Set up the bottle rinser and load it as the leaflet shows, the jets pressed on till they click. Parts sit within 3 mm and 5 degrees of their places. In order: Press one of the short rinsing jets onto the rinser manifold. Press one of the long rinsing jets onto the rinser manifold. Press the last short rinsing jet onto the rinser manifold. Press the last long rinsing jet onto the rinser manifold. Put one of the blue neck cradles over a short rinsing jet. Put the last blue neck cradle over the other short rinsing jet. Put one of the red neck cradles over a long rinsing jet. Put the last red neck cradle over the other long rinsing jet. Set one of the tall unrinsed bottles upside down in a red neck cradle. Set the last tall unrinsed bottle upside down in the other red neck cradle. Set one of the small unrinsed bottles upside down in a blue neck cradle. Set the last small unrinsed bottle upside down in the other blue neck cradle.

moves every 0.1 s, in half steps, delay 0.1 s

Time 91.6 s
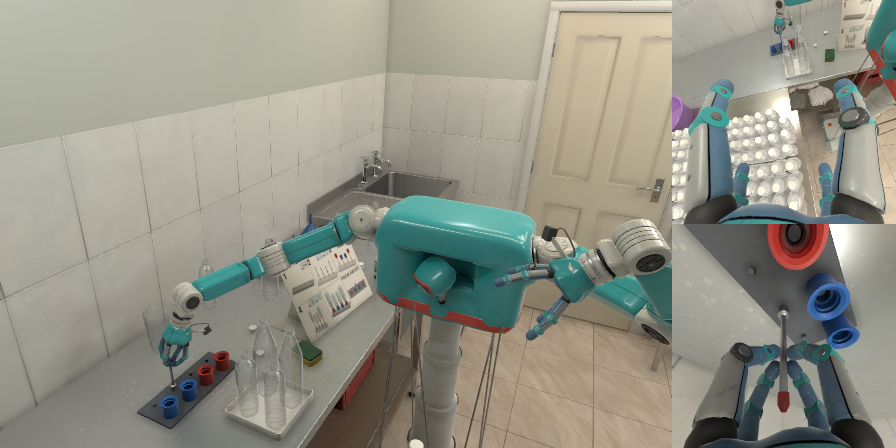C523 R378731531469594483478475406010t500487621i512500621m500510621r489500621e452671582 L587617435431567528504466594126t500573623i573500623m500427623r427500623e669631447

Rt500506498i493500497m500492496r508500497
Rt500501501i501500502m500500502r500500502
Rt500496502i505500503m500506503r495500503
Rt500499500i501500500m500501500r500500499
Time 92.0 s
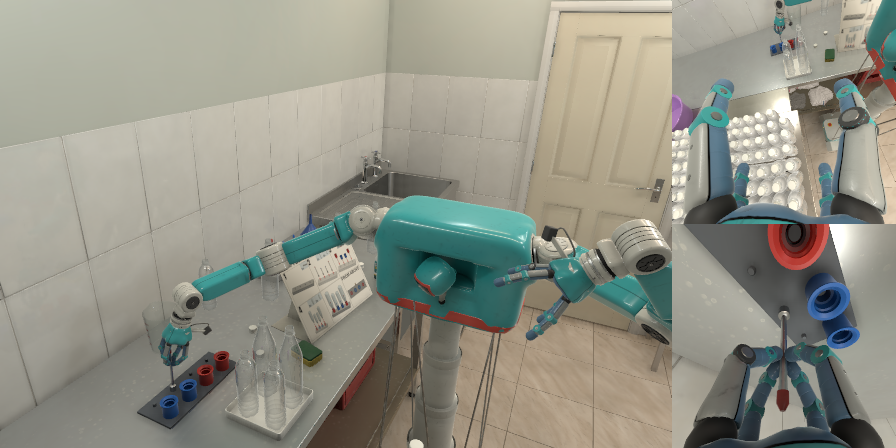C523 R378731531469594483478475406006t500489622i510500621m500508621r491500621e452671582 L587617435431567528504466594126t500573623i573500623m500427623r427500623e669631447

Rt500505498i494500497m500494497r507500497
Ri493500497
Rt500502501i499500502m500499502r498500502
Rt500499501i501500501m500501501r499500501
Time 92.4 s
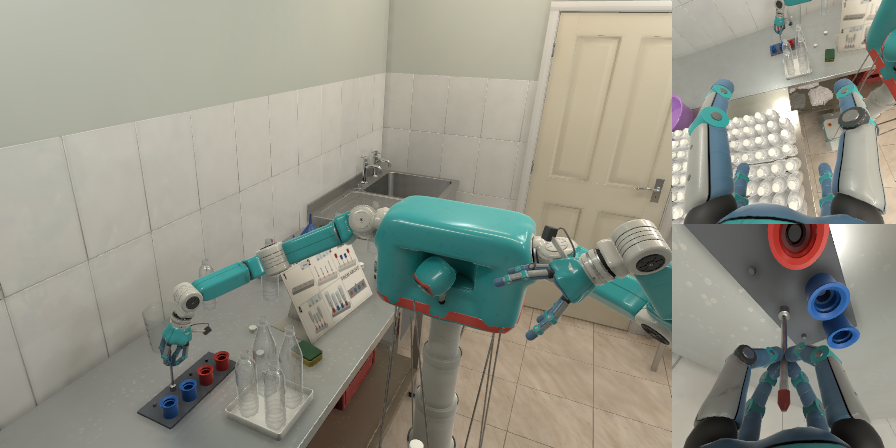C523 R378731531469594483478475406005t500490622i510500621m500508621r492500621e452671582 L587617435431567528504466594126t500573623i573500623m500427623r427500623e669631447

Rt500502498i496500497m500495497r504500497
Rr505500497
R499486502t500505498i494500497m500493496r506500497
R499468502m500494498r505500499
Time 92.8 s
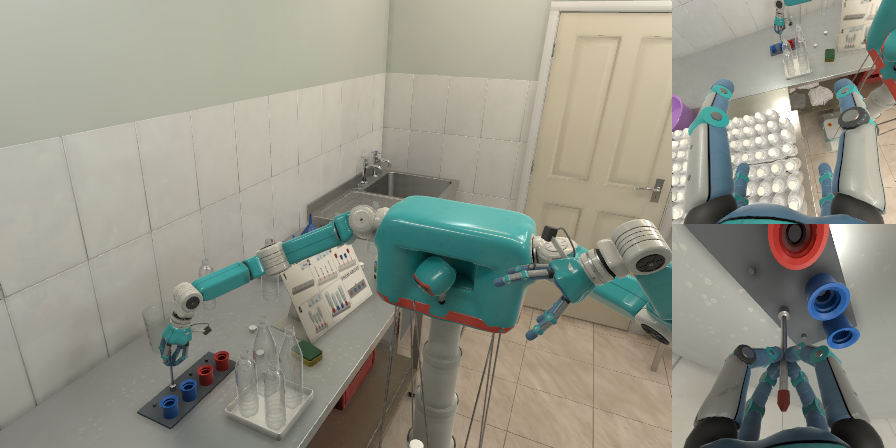C523 R378731531469594483478475406005t500489621i510500621m500508621r492500621e452671582 L587617435431567528504466594126t500573623i573500623m500427623r427500623e669631447

R499446502t500504499
R501430503m500494497
R502410501
R500392500
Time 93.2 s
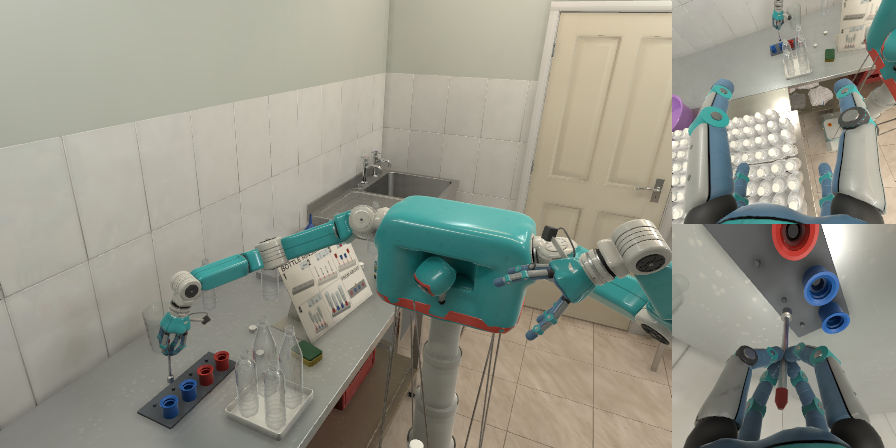C523 R378720531469594483478475406004t500490622i510500621m500508622r492500622e450668585 L587617435431567528505466594126t500573623i573500623m500427623r427500623e669631447

R500382500
R501384503e486448507
R499384502e487444501
R499384502
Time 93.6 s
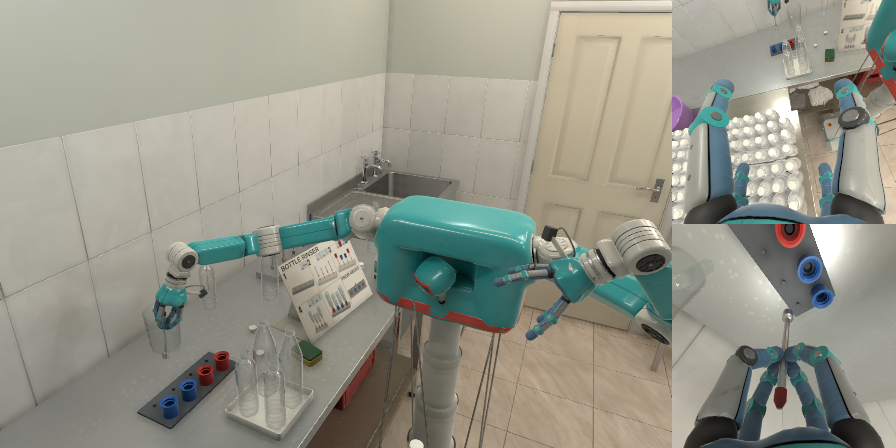C523 R378695531469594483477475406004t500490622i510500621m500508622r492500622e447658588 L587617435431567528505466594126t500573623i573500623m500427623r427500623e669631447

R500386500
R500384500
R502386501
R501386503
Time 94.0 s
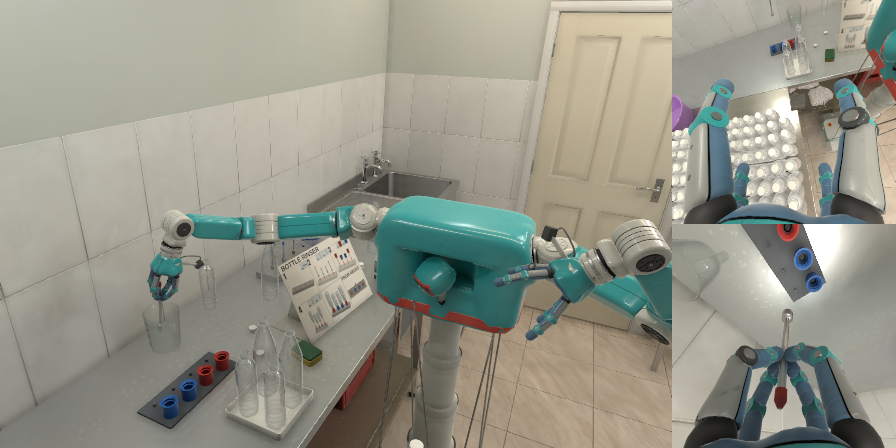C523 R377674530469594483477475406004t500490622i510500621m500508622r492500622e445646585 L587617435431567528504466594126t500573623i573500623m500427623r427500623e669631447

R499402502
R500424500
R500458500
R501484503
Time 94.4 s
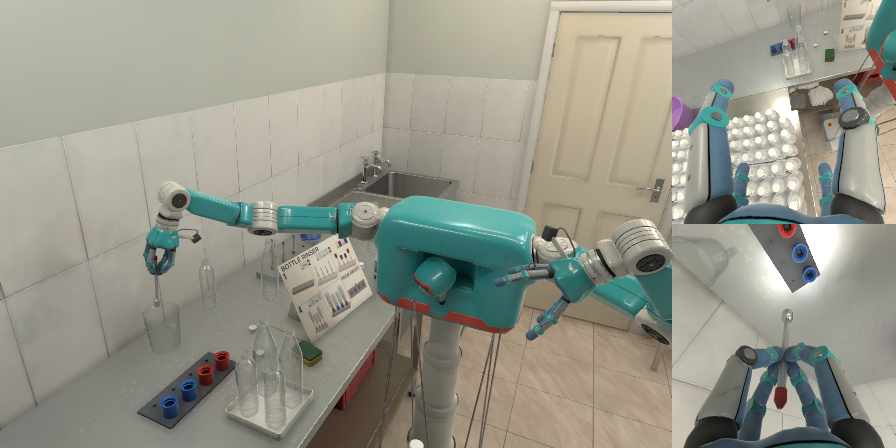C523 R377654531469594483477475406004t500490622i510500621m500508622r492500622e445635579 L587617435431567528505466594126t500573623i573500623m500427623r427500623e669631447

hold
hold
hold
B497500500
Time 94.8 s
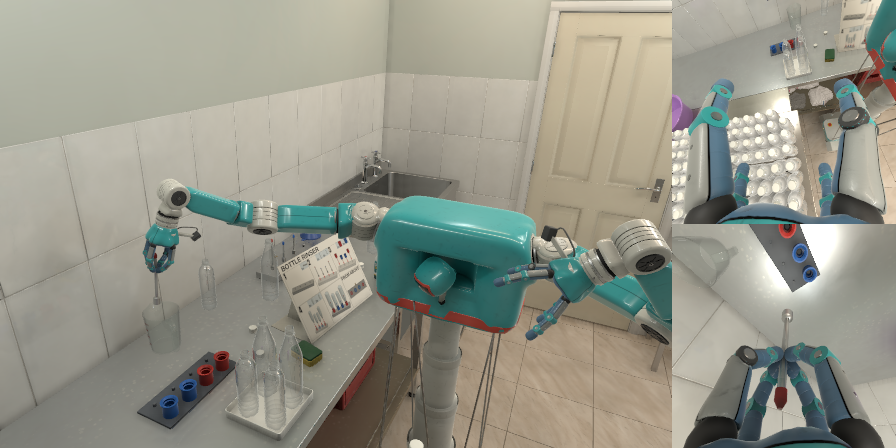C523 R377653531469594483477476406004t500490622i510500621m500508622r492500622e445634579 L587617435431567528505466594126t500573623i573500623m500427623r427500623e669631447

Rt500505498m501494497r503500498 B492500500
B486500500
R504494506 B480500500
B474500500
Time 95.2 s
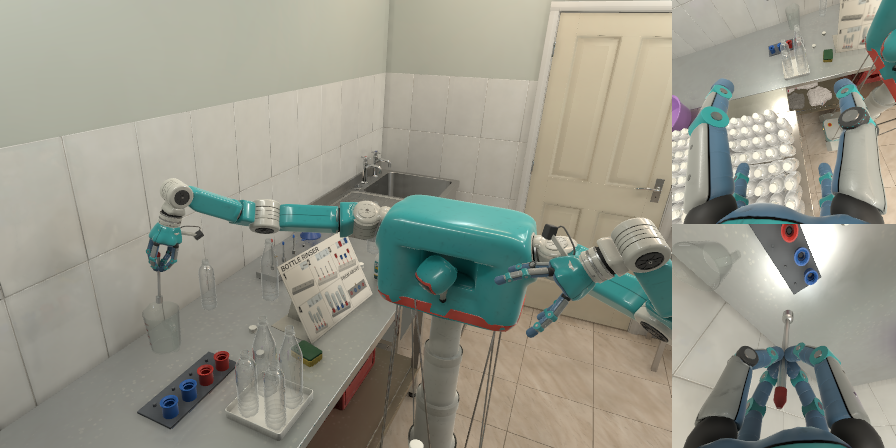C523 R379653534469594483477476406004t500490622i510500621m500508622r492500622e447634582 L589617439431567528505465594126t500573623i573500623m500427623r427500623e670631450

B469500500
Rm501494496 B464500500
B458500500
Rt500505497m501494496 B453500500
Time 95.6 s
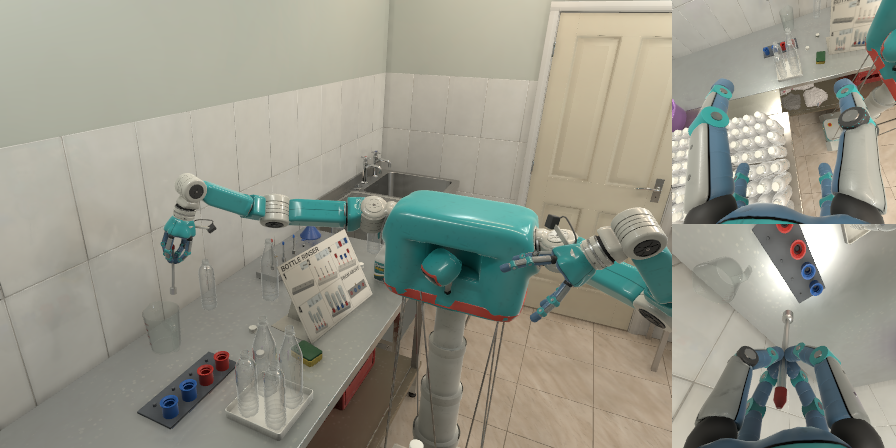C523 R385653547469594483477476406004t500490622i510500621m500508621r492500622e453634593 L595617451431567528505465594126t500573623i573500623m500427623r427500623e676631461

Rm501494497 B448500500
B444500500
Rm501494497 B440500500
Rm501493497 B436500500
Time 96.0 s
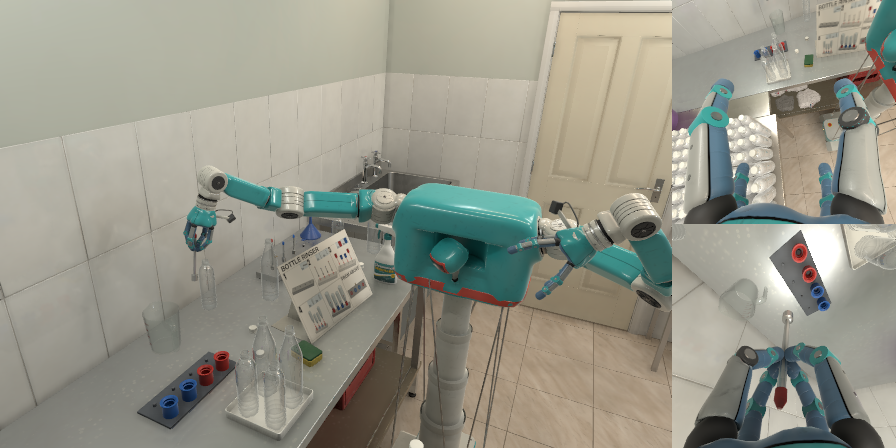C523 R396653567469594483477476406004t500490622i510500621m500508621r492500622e463634613 L606617472431567528505465594126t500573623i573500623m500427623r427500623e686631481

Rm501493497r503500499 B434500500
Rm501493496 B431500500
Rm501493496 B429500500
Rm501493496 B427500500
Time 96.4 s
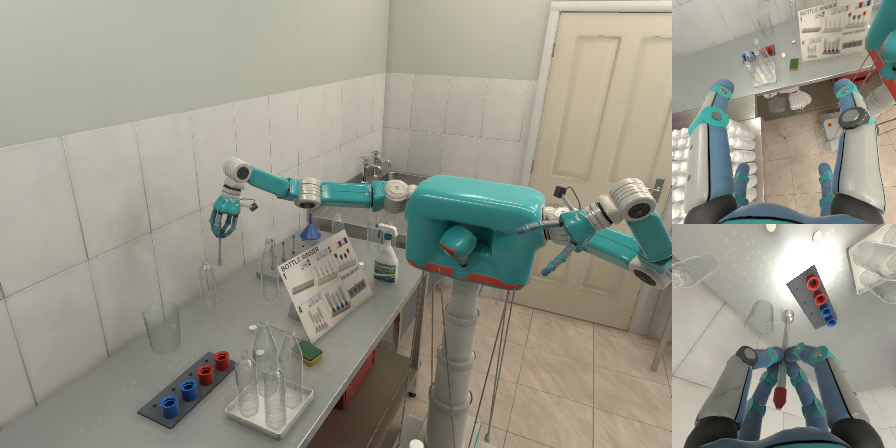C523 R409653593469594483477476406004t500490622i510500621m500508622r492500622e476634638 L619617497431567528505465594126t500573623i573500623m500427623r427500623e699631506

Rm501494497 B426500500
Rm501494496 B425500500
Rm501494496 B424500500
Rm501493496 B426500500
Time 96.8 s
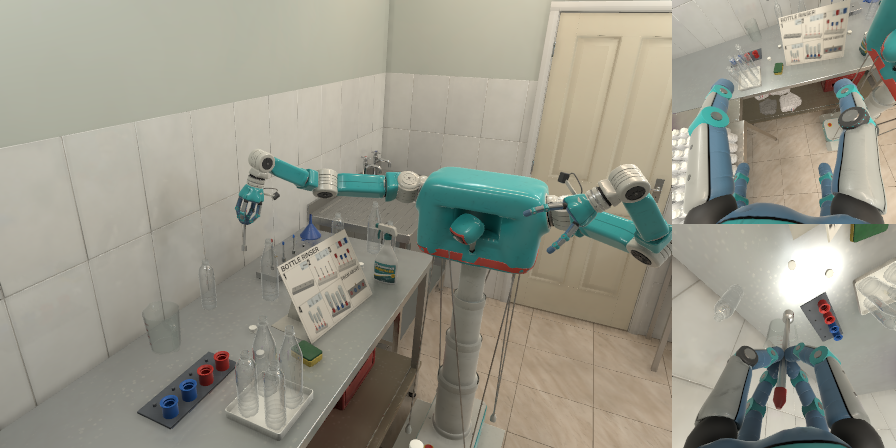C523 R424653621469594483477475406004t500490622i510500621m500508621r492500622e490634666 L634617526431567528505466594126t500573623i573500623m500427623r427500623e714631534

Rm501493497 B426500500
Ri495500498m501494497 B427500500
Rm501493497 B428500500
Rm501493496 B431500500
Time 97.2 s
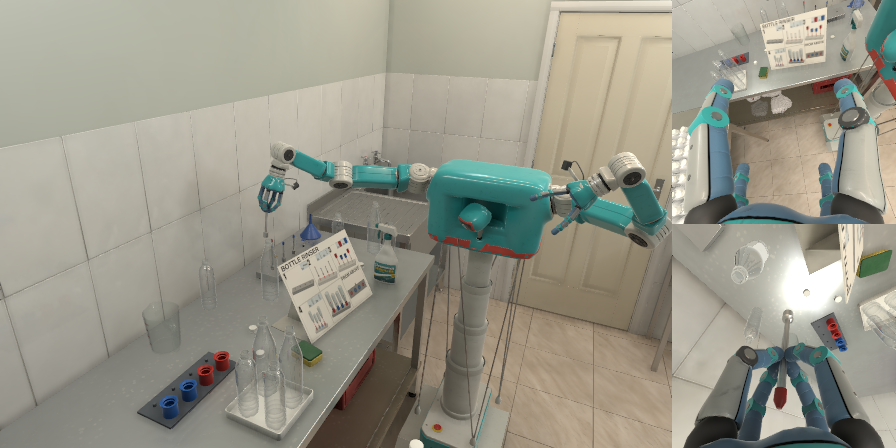C523 R438653649469594483477476406004t500490622i510500621m500508622r492500622e505634694 L648617554431567528505465594126t500573623i573500623m500427623r427500623e728631562

Rm501493496 B434500500
R499498497502498501500m501493496 B436500500
Rm501494496 B441500499
R500498500500500500500m501494496 B444500499
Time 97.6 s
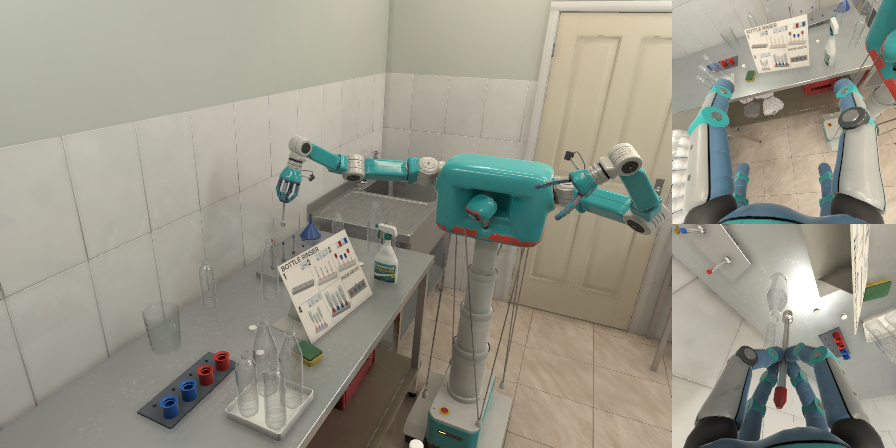C523 R450652672469594483477476406004t500490622i510500621m500508622r492500622e518634720 L660617576431567528505466594126t500573623i573500623m500427623r427500623e741631588

Rm501493496 B447500499
Rm501493496 B453500499
Rm501493496 B457500499
Ri494500497m501494497 B462500499
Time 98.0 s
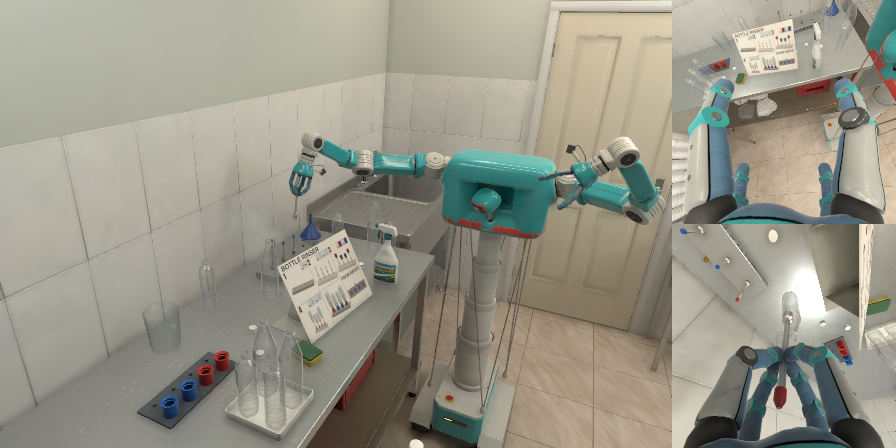C523 R461652694469594483477476406004t500490622i510500621m500508621r492500622e528634739 L671617598431567528505466594126t500573623i573500623m500427623r427500623e752631608

R500498500m501494497 B468500499
Rm501493497 B474500499
Rm501493496 B479500499
Rm501493496 B485500500
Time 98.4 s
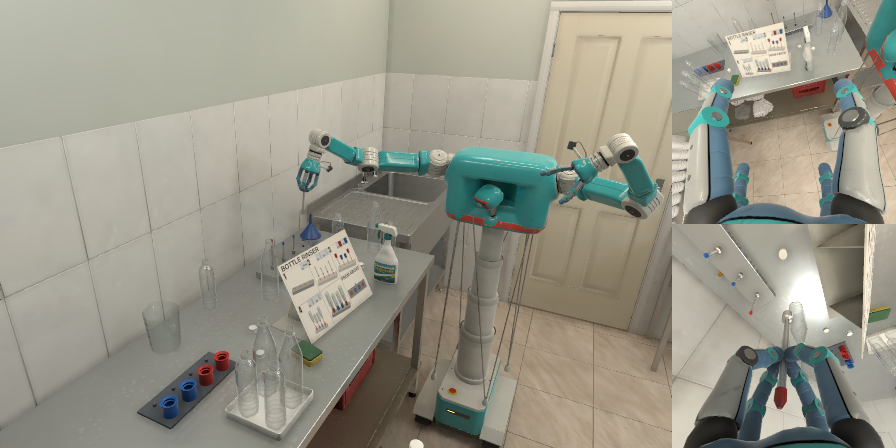C523 R467652705469594483477476406004t500490622i510500621m500508622r492500622e535634752 L677617610431567528505466594126t500573623i573500623m500427623r427500623e758631620

Rm501493496 B491500500
Rm501494497
Rm501494497
Rm501494496
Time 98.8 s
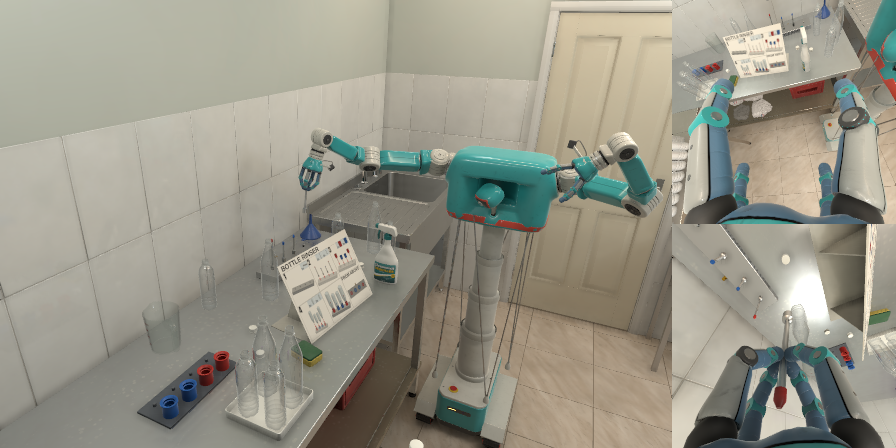C523 R469652709469594483477476406004t500490622i510500621m500508621r492500622e537634756 L679617613431567528505466594126t500573623i573500623m500427623r427500623e760631624

Rm501493496
Rm501493496
Rm501494497
Rm501494497
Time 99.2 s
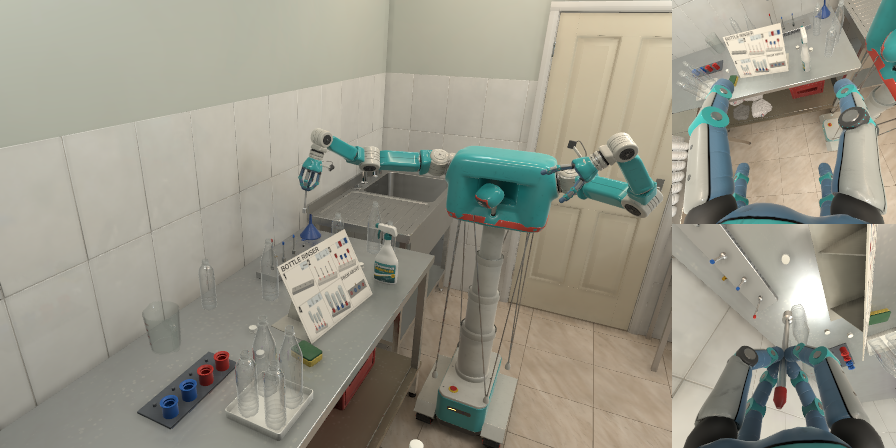C523 R469653708469594484477476406004t500490622i510500621m500508621r492500622e537634756 L679617613431567528505466594126t500573623i573500623m500427623r427500623e760631624

Rm501493497
Rm501493496
Rm501493496
R501500507500502500500t500508495i490500495m501489493r508500496
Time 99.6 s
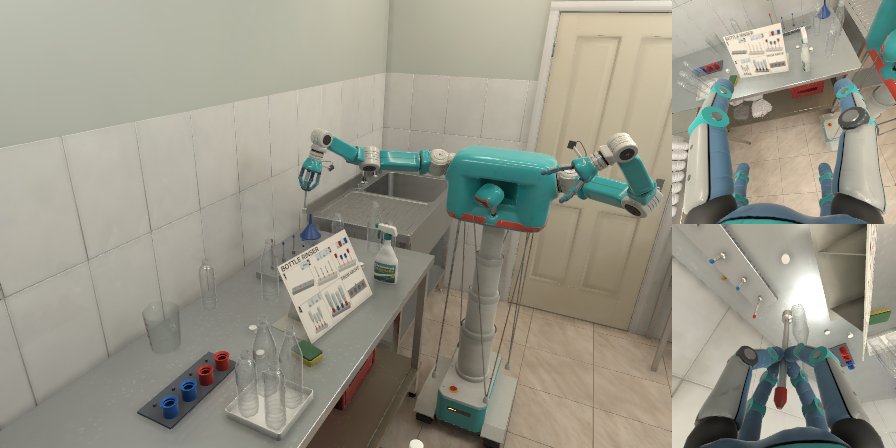C523 R469653708469594484477476406004t500490622i510500621m500508622r492500622e537634756 L678617612431567528505466594126t500573623i573500623m500427623r427500623e760631624

R498512521500506500500t500515490i481500488m501480486r517500489
R494528541503510499500t500520485i474500480m501473478r525500481
R490544565503512497500m501474478r524500482
R487556581503514497500m501475479r523500483
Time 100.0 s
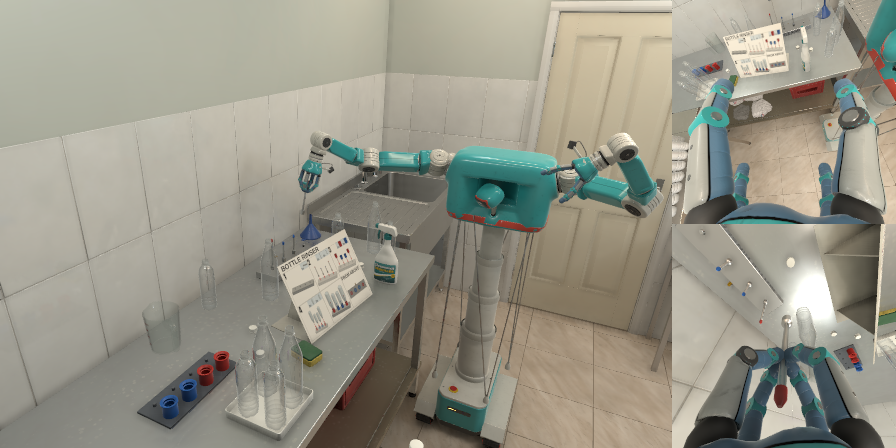C523 R468657714469594486472477407001t500491621i509500621m500506621r493500621e536636760 L678617612431567528505465594126t500573623i573500623m500427623r427500623e760631624

R485564587503516499500m501475480r522500484
R485566587503516499500m501475480
R487566586503514497500m501475480
R487568588503514497500m501475480
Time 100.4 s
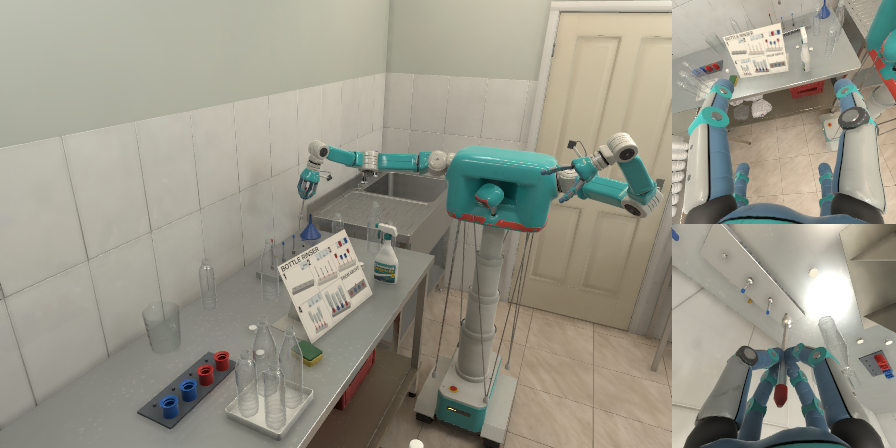C523 R465670730469595491463479409001t500491621i509500621m500506620r494500621e537642774 L678617612431567528505466594126t500573623i573500623m500427623r427500623e760631624

R485568585503514497500m501475480
R485570585503514497500m502475480
R486570583501512498500m502475480
R486572583503512499500m502475480
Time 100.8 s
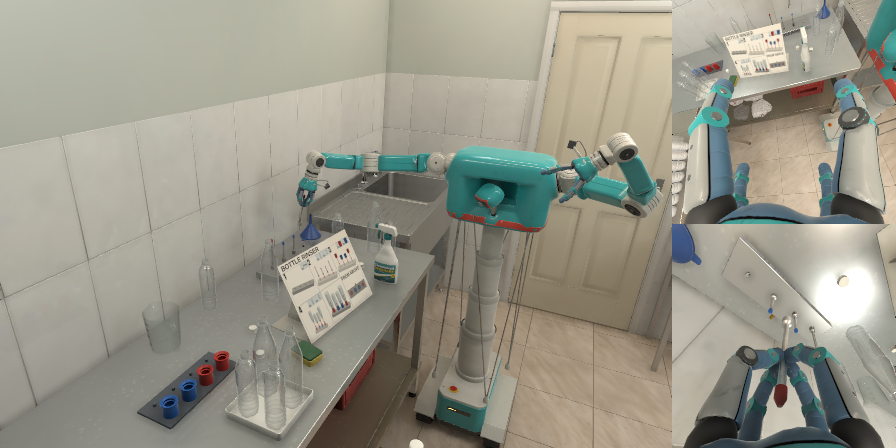C523 R462687750470595497453483414001t500491621i509500621m500506620r494500621e539646785 L678617612431567528505466594126t500573623i573500623m500427623r427500623e760631624

R487576581503514497500m502475480
R489576578503514497500m502475480
R487576571503514499500m502475480
R490574559503512499500m502475480
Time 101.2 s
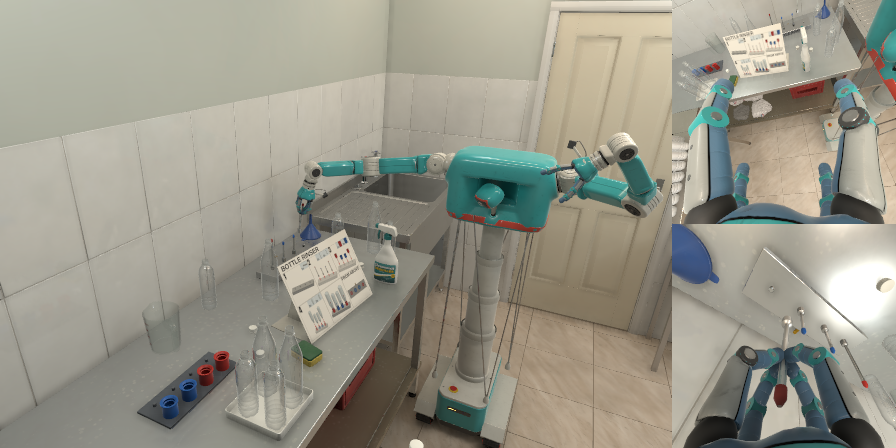C523 R459703767472596501444485418001t500491621i509500621m500506620r494500621e542652790 L678617612431567528505466594126t500573623i573500623m500427623r427500623e760631624

R494562541501510498500i474500480m502475480
R497542523501506498500t501520486m502475480r521500485
R501520509t501520486m502475480
Rt501520486m502475480
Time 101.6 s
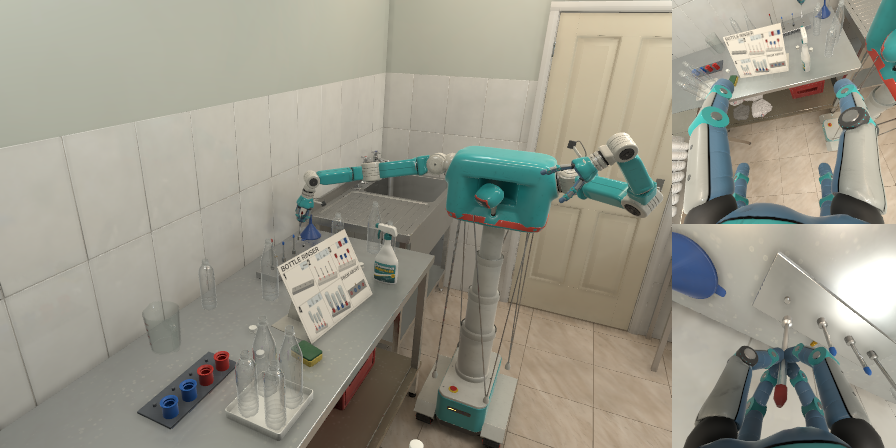C523 R457715775473596504439486422001t500491621i509500621m500506620r493500621e542658788 L678617612431567528505466594126t500573623i573500623m500427623r427500623e760631624

Rt501520486m502475480
Rt501520486m502475480
Rt501520486m502475480
Rt501520486m502475480
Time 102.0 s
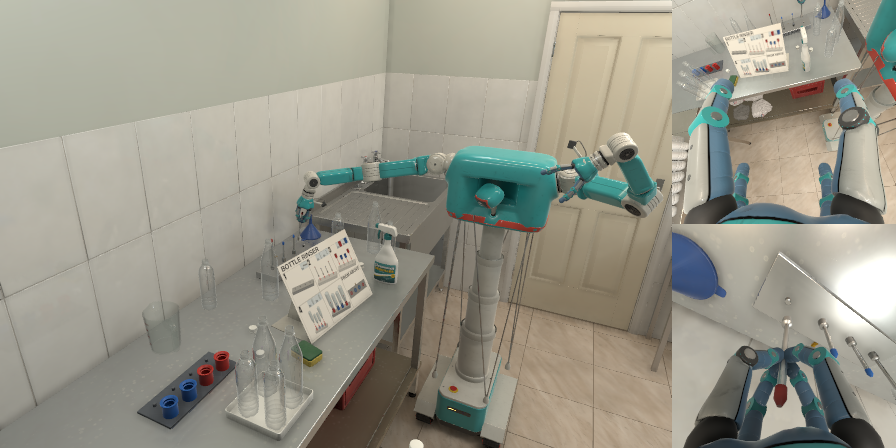C523 R457715775473596504439486422001t500491621i509500621m500506620r493500621e542658788 L678617612431567528505466594126t500573623i573500623m500427623r427500623e760631624

R500496500m502475480
R501496498t501520485m502475480
Rt501520485m502475480
Rt501520485m502475480
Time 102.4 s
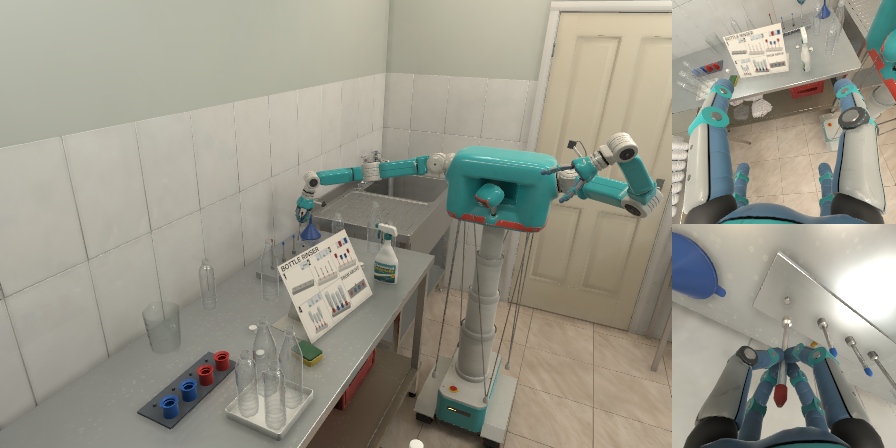C523 R457715774473596504439486422001t500491621i509500621m500506620r493500621e542658788 L678617612431567528505466594126t500573623i573500623m500427623r427500623e760631624

Rt501520486m502475480
Rt501520486m502475480
R503502503502500496500t501520485i474499479m502475480
R509510504503500488500t501520485m502475480
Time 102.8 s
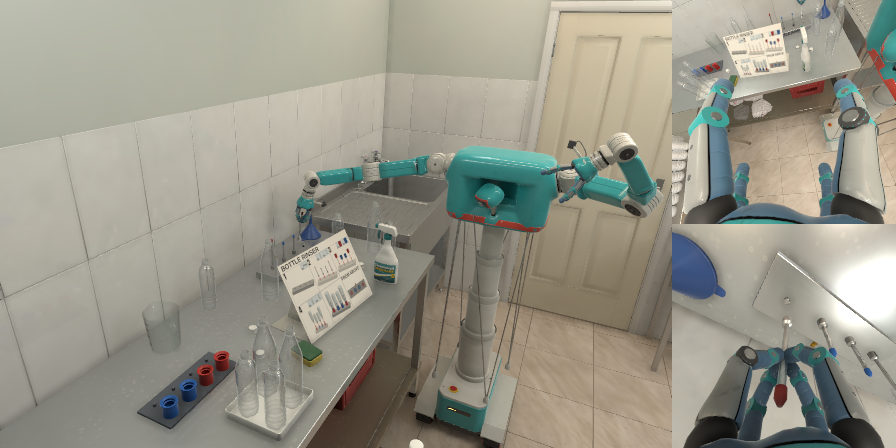C523 R457715774473596504439486422001t500491621i509500621m500506620r493500621e542658788 L678617612431567528505466594126t500573623i573500623m500427623r427500623e760631624

R512516503503500484500t501520485m502475480
R513518501502500486500t501520486m502475480r521499486
R510510502502500490500t501520486m502475480r521499486
R506502502m502475480r521499486
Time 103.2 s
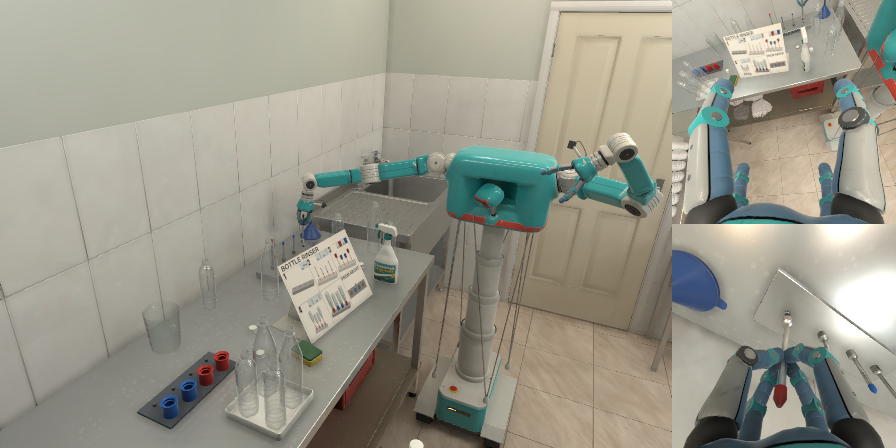C523 R460719775483598506438494422001t500491621i508500621m500506620r493500621e540658780 L678617612431567528505466594126t500573623i573500623m500427623r427500623e760631624

Rt501520485i474499479m502475480r521499485
Rt501520485i474499479m502475480r521499485
Rt501520485i474499479m503475480r521499485
R499500502t501520485i474499479m503475480r521499485
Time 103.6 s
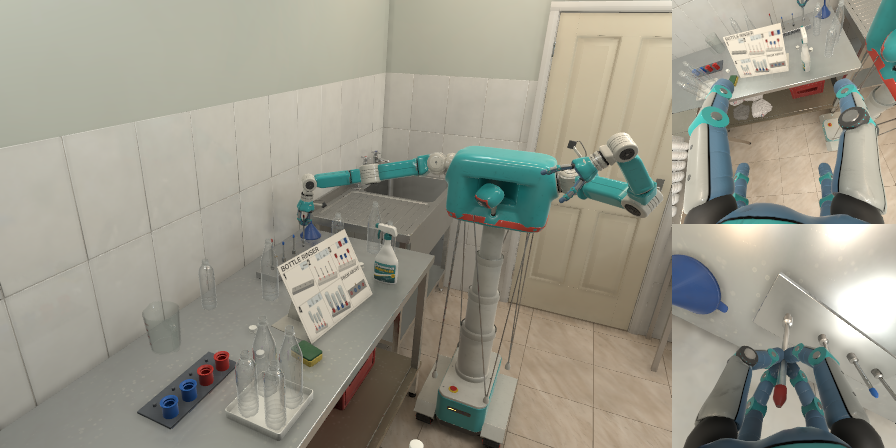C523 R460719775484599506438495422001t500491621i508500621m500506620r493500621e540658779 L678617612431567528505466594126t500573623i573500623m500427623r427500623e760631624

R499506502t501520485i474499479m503475480r521499485
R501510503t501520485i474499479m503475480r521499485
R501512503t501520485i474499479m503475480r521499485
R501514503t501520485i474499479m503475480r521499485
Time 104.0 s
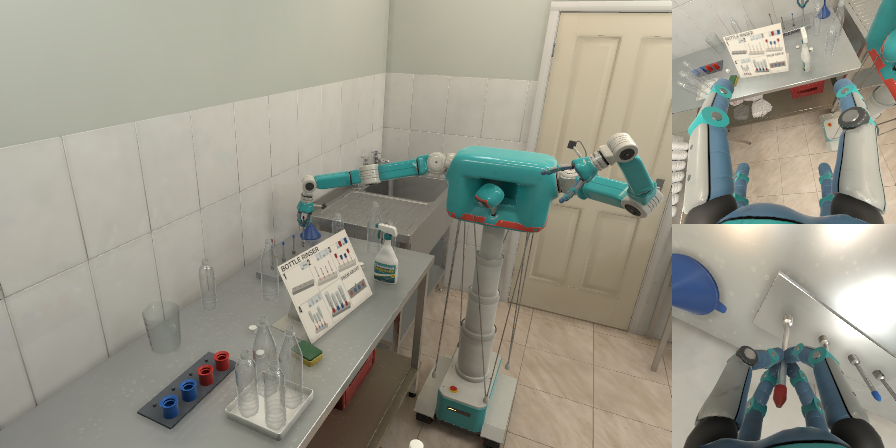C523 R460721775484599506438495422001t500491621i508500621m500506620r493500621e540658777 L678617612431567528505466594126t500573623i573500623m500427623r427500623e760631624

R500514500t501520485i474499479m503475480r521499485
R500510500t501520485i474499479m503475480r521499485
Rt501520485i474499479m503475480r521499485
Rt501520485i474499479m503475480r521499485
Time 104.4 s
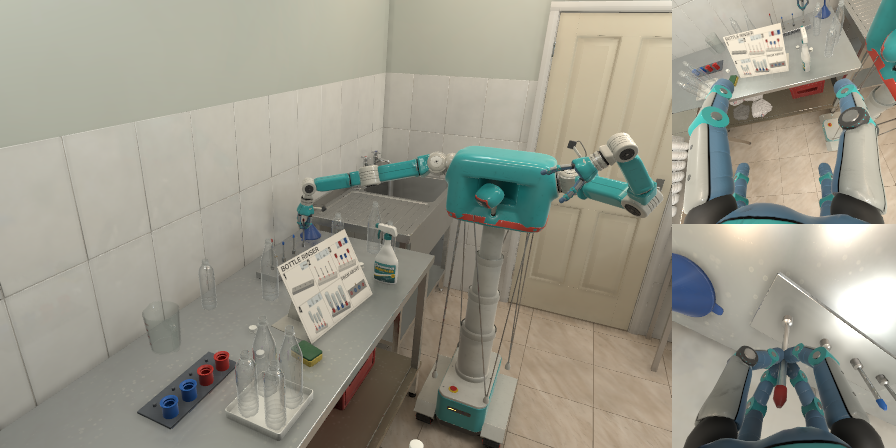C523 R459724775484599506438495422001t500491621i508500621m500506620r493500621e539659773 L678617612431567528505466594126t500573623i573500623m500427623r427500623e760631624

Rt501520485i474499479m503475480r521499485
Rt501520485i474499479m503475480r521499485
Rt501520485i474499479m503475480r521499485
Rt501524480i469499471m502470472r527499478
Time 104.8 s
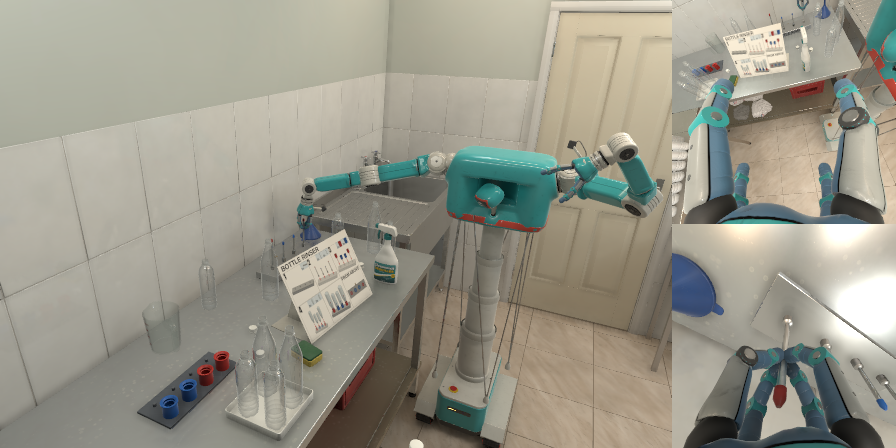C523 R460724775484599506438495422001t500491621i508500621m500506620r493500621e539659773 L679617612431567528505466594126t500573623i573500623m500427623r427500623e760631624

Rt501528475i465499464m502466465r532499471
R501500503t501528475i465499463m502466464r532499470
R502504501t501528475i465499463m502466464r532499470
R502510501t501528475i465499463m502466464r532499470
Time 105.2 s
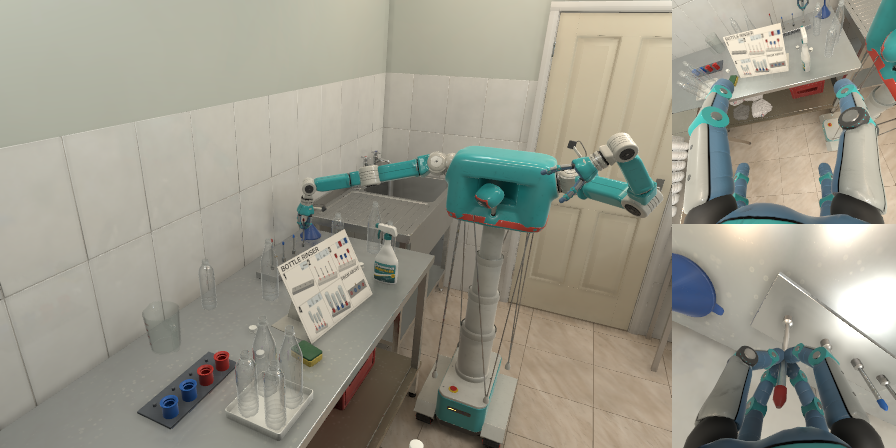C523 R460724776484599506438495422001t500492621i508500620m500506620r494500621e539659773 L679617612431567528505466594126t500573623i573500623m500427623r427500623e760631624

R502514501t501528475m502466464r532499470
R504518502t501528475i465499464m502466464r532499470
R504524502t501528475i465499464m502466464r532499470e501506487
R504530502t501528475m502466464r532499470e503506484
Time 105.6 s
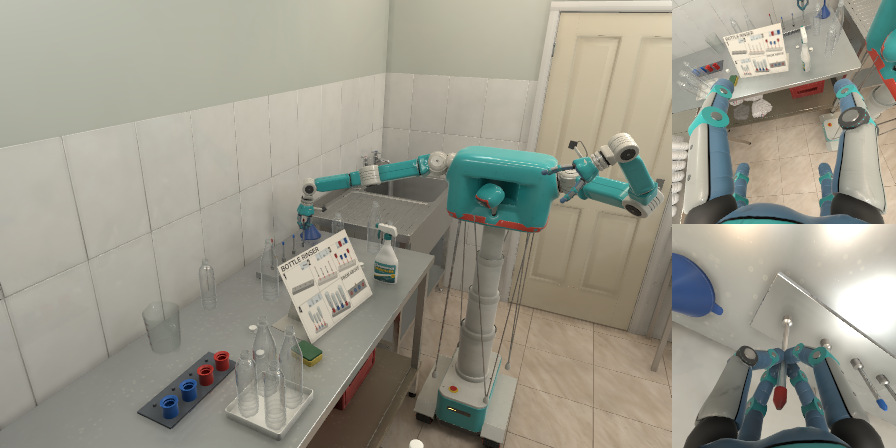C523 R460724775484598506438494422001t500492621i508500620m500506620r494500621e539658772 L679617612431567528505466594126t500573623i573500623m500427623r427500623e760631624

R506534501t500526478i466500467m500466465r535500463e503514493
R508536501e507520505
Re507522505
hold
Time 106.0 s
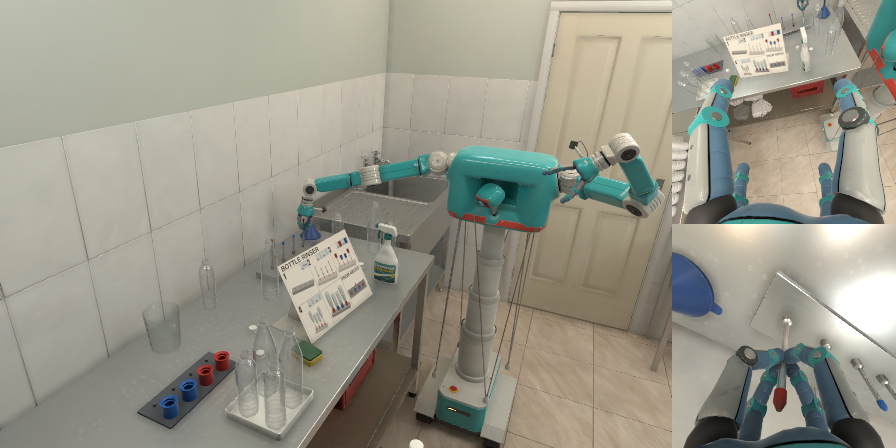C523 R460725775483598506438494422001t500492621i508500619m500506620r494500621e539658771 L680617612431567528505466594126t500573623i573500623m500427623r427500623e760631624

hold
hold
R506528502t500524480i468500471m500468469r533500467
R504518502t500520486i473500480m500473478r527500477
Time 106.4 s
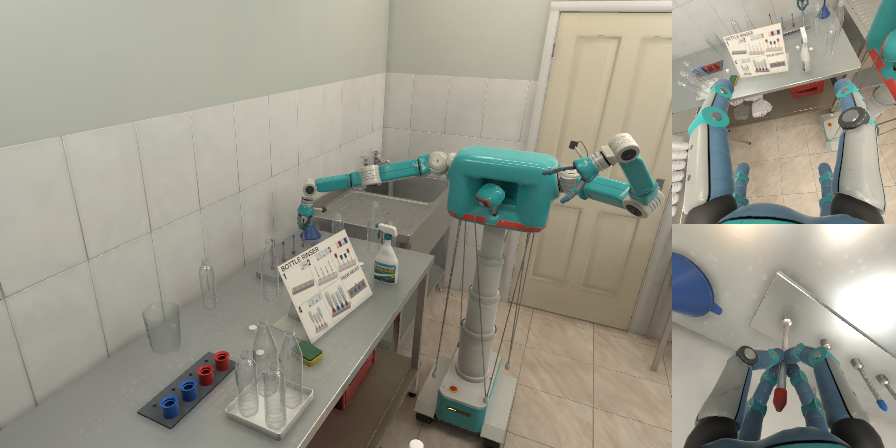C523 R460725775483598506438494422001t500492621i508500619m500506620r494500621e539659771 L680617612431567528505466594126t500573623i573500623m500427623r427500623e760631624

R501510503t500514491i480500487m500480486r520500485
R501502503t500509495i487500493m500487492r513500491e502504512
R503498503t500507497i490500495m500491495r509500494e504506521
R504494502t500505498i493500497m500493497r507500496e502504520
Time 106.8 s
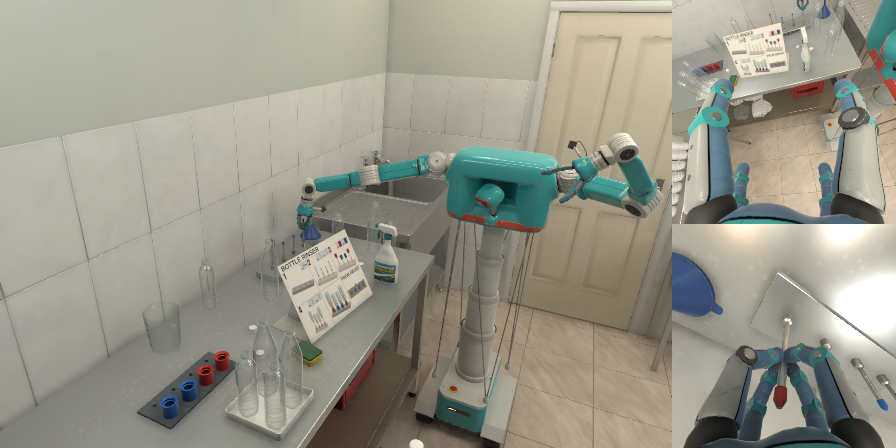C523 R459724775484598506438495422002t500491621i509500621m500506621r493500621e539658771 L679617612431567528505466594126t500573623i573500623m500427623r427500623e760631624

R503492503t500504498i495500497m500495497r505500497
R503490503t500503498i496500498m500496498r504500498
R503490503i497500498m500497498r503500498
Rt500502499i497500499m500497499r502500499
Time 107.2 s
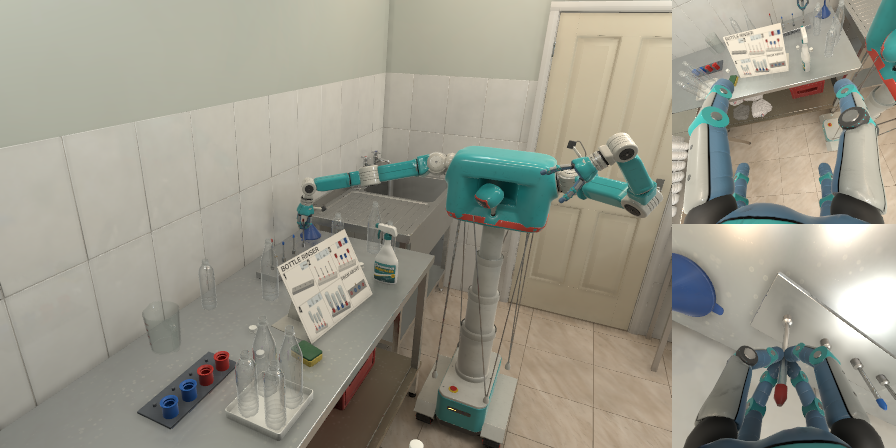C523 R460724775484599506438495422004t500490622i510500621m500508622r492500622e539659775 L678617612431567528505466594126t500573623i573500623m500427623r427500623e760631624

Rt500501500i498500499m500497499
Rm500497499r502500499
R502492501i498500499m500497498r501500499
R502480501t500500499i499500500m500499500r501500500
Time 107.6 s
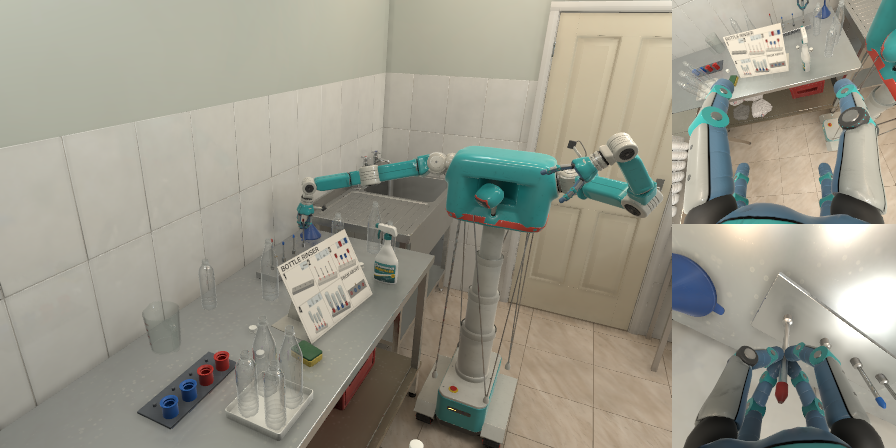C523 R460723775484599506438495422006t500490622i510500622m500509623r491500622e540659775 L678617612431567528505466594126t500573623i573500623m500427623r427500623e760631624

R501464503t500499500i501500500m500501500r499500500
R501444503t500498500i502500500m500502500r498500500
R502430501t500496500i504500500m500503500r497500500
R500414500t500495500i505500500m500504500r495500500
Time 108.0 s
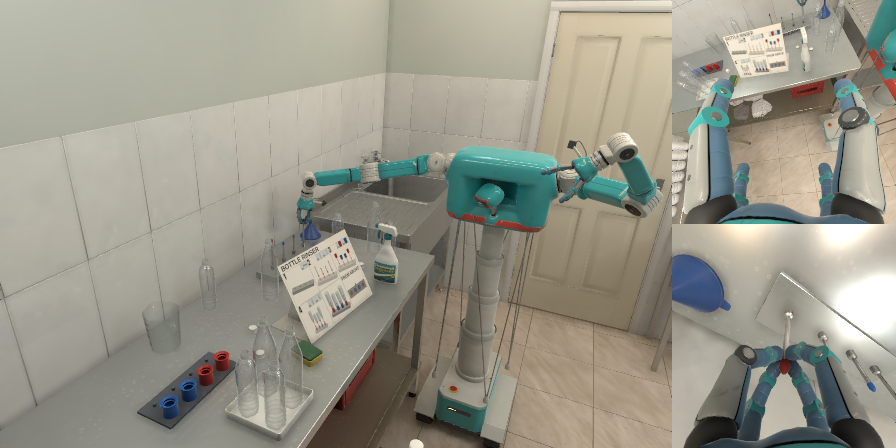C523 R460717775484599506438495422008t500489622i512500622m500511623r490500622e540656780 L679617612431567528505466594126t500573623i573500623m500427623r427500623e760631624

R500400500t500488500i513500500m500514499r487500500
R502396501t500487501i513500501m500515500r485500501
R502400501
R499416502
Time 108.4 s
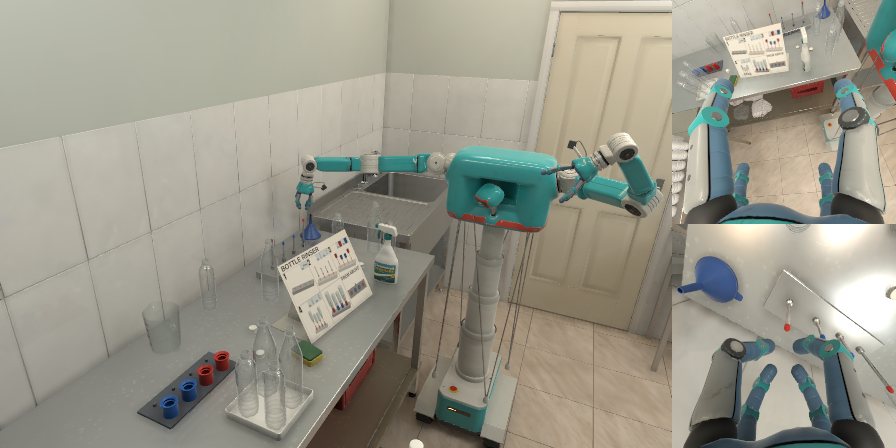C523 R460695775484599507438495422034t500476623i524500623m500523623r477500623e539648785 L679617612431567528505466594126t500573623i573500623m500427623r427500623e760631624

R499434502t500498500r497500500
R502464501
R501486503i501500500r499500500
hold
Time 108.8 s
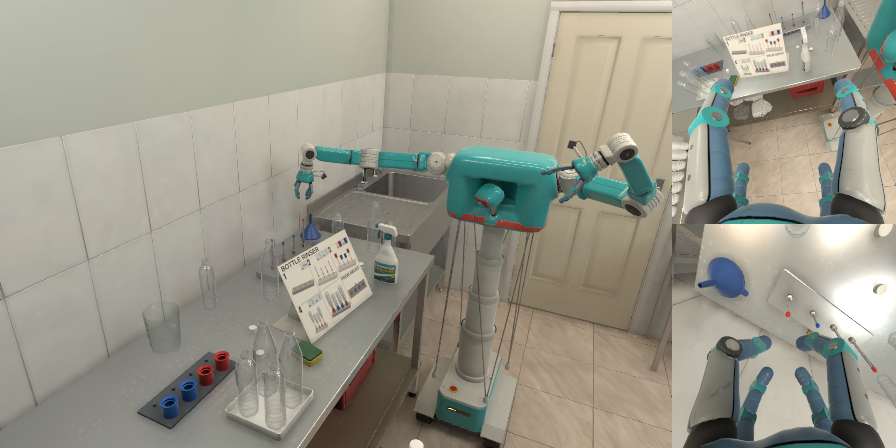C523 R460683775484599506438495422041t500473623i527500623m500527623r473500623e539641784 L679617612431567528505466594126t500573623i573500623m500427623r427500623e760631624

hold
hold
hold
R500498500 B501500500
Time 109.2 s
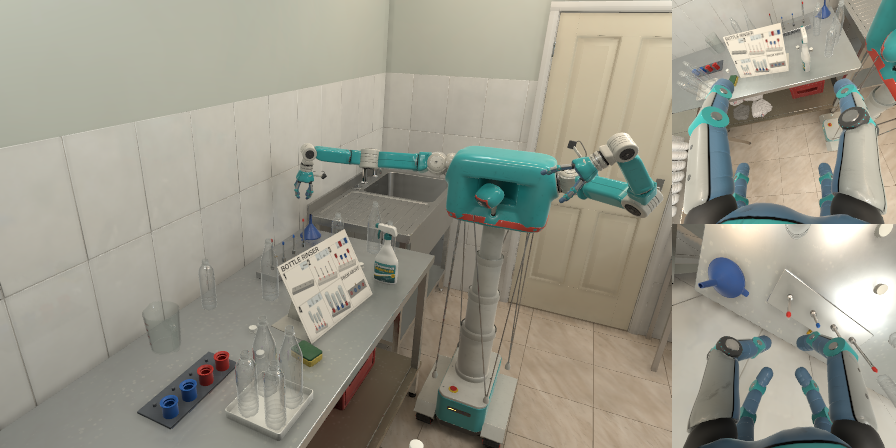C523 R460683775484599507438495422041t500473623i527500623m500527623r473500623e539641784 L679617612431567528505466594126t500573623i573500623m500427623r427500623e760631624

B505500500
B510500500
B516500500
B521500500
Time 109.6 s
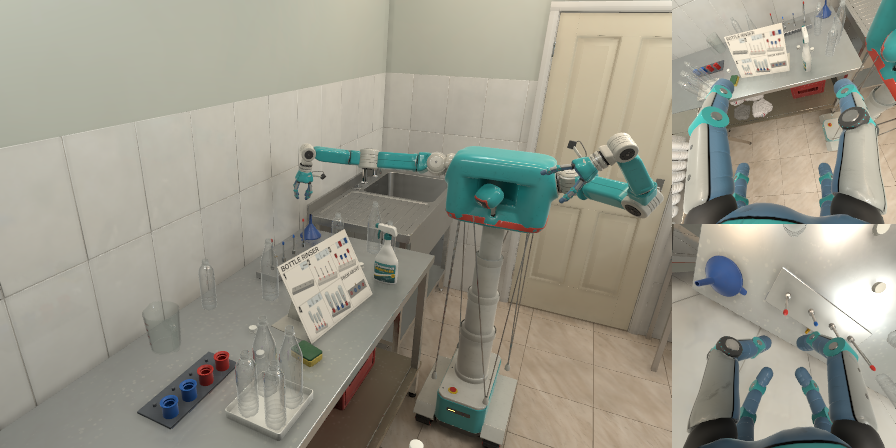C523 R459683773484599506438495422041t500473623i527500623m500527623r473500623e538641781 L677617610431567528505466594126t500573623i573500623m500427623r427500623e759631622

B526500500
B532500500
B537500500
B542500501
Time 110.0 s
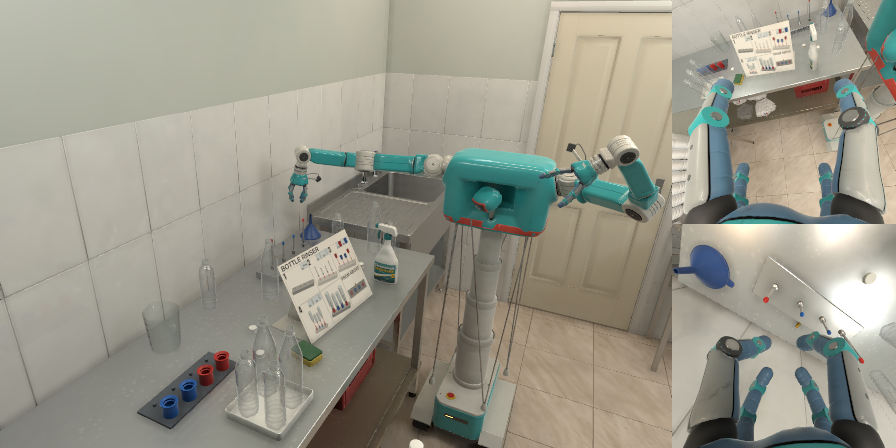C523 R453683762484599506438495422041t500473623i527500623m500527623r473500623e533641772 L672617599431567528505466594126t500573623i573500623m500427623r427500623e754631612

B546500501
B551500501
B555500501
B559500501
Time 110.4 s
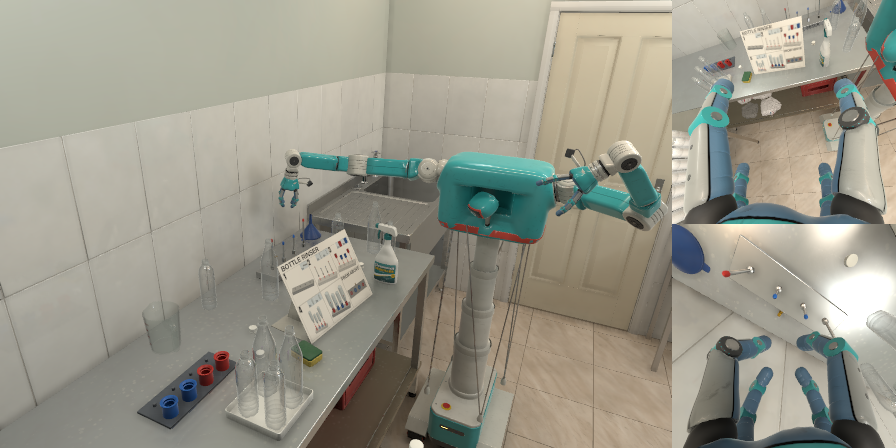C523 R444683744484599506438495422041t500473623i527500623m500527623r473500623e524641754 L662617581431567528505466594126t500573623i573500623m500427623r427500623e745631595

B562500502
B565500502
B568500502
B570501501
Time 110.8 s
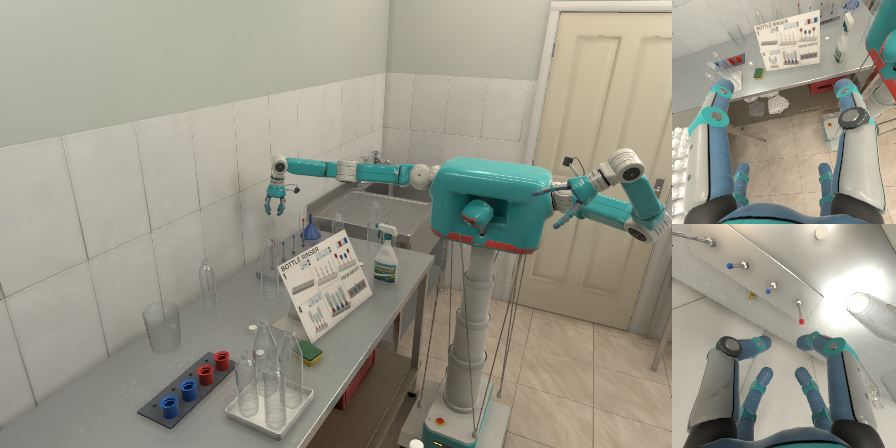C523 R431683719484599506438495422041t500473623i527500623m500527623r473500623e512641731 L650617557431567528504466594126t500573623i573500623m500427623r427500623e733631572

B572501501
B574501500
B574501499
B574500499
